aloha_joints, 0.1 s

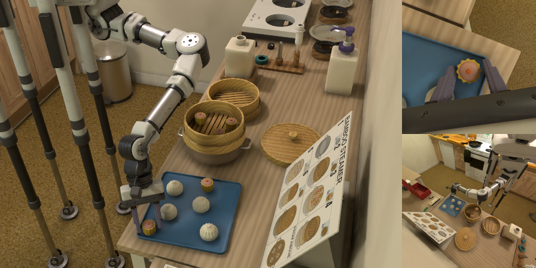R joints 31 90 107 92 113 57 -57, 390 -614 29, 10 -41 -91, -97 -24 0, 46. Torso joints 667. Base. Camera 537 -1369 972, 0 77 -64, 100 -3 -3
[0.546, 1.567, 1.864, 1.611, 1.964, 1.003, -0.990, 0.42, 0.667, 0.000, 0.000, 0.000]

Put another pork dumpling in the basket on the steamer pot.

[0.546, 1.567, 1.864, 1.611, 1.963, 1.004, -0.989, 0.30, 0.667, 0.000, 0.000, 0.000]
